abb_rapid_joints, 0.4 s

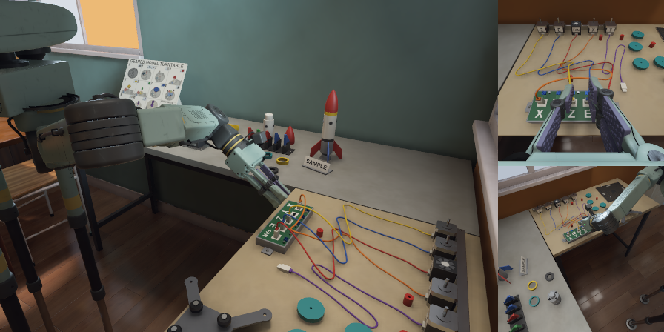R joints 44 110 -93 132 -127 94 112, 737 64 108, 75 -29 -59, -36 -93 0, 24. Torso joints 603. Base. Camera 766 -619 502, -14 89 -43, 99 16 1
MoveAbsJ [44.2,109.8,-92.9,132.4,-127.4,94.0,112.4], vmax, fine, tool0;
g_MoveTo 24.1;
Set_torso [603.5];
Set_base [0.0,0.0,0.0];

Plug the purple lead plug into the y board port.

MoveAbsJ [52.7,107.0,-81.7,122.7,-107.4,89.0,93.1], vmax, fine, tool0;
Set_base [0.1,-0.1,0.0];
